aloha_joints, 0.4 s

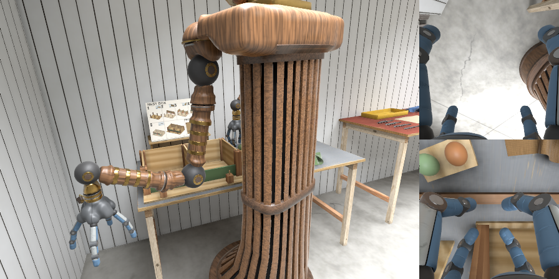R joints 60 94 -132 122 68 -53 -46, 488 -332 133, -1 0 -100, -41 91 0, 65, tips 0 -42 179, 42 0 179, 0 42 179, -42 0 178. L joints 84 6 -4 107 1 -113 73, 161 720 79, 0 0 -100, 89 -45 0, 195, tips 0 110 179, 110 0 179, 0 -110 179, -110 0 179. Torso joints 457. Base. Camera -696 828 683, 76 -58 -30, -62 -78 -7
[1.467, 0.110, -0.062, 1.873, 0.009, -1.980, 1.269, 1.00, 0.000, 0.110, 0.179, 0.110, 0.000, 0.179, 0.000, -0.110, 0.179, -0.110, 0.000, 0.179, 1.042, 1.645, -2.311, 2.130, 1.195, -0.919, -0.804, 0.33, 0.000, -0.042, 0.179, 0.042, 0.000, 0.179, 0.000, 0.042, 0.179, -0.042, 0.000, 0.178, 0.457, 0.000, 0.000, 0.000]

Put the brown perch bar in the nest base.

[1.467, 0.109, -0.062, 1.872, 0.009, -1.979, 1.269, 1.00, 0.000, 0.110, 0.179, 0.110, 0.000, 0.179, 0.000, -0.110, 0.179, -0.110, 0.000, 0.179, 1.068, 1.582, -2.292, 2.108, 1.156, -0.963, -0.822, 0.33, 0.000, -0.043, 0.179, 0.041, 0.000, 0.179, 0.000, 0.041, 0.179, -0.041, 0.000, 0.178, 0.458, 0.000, 0.000, 0.000]
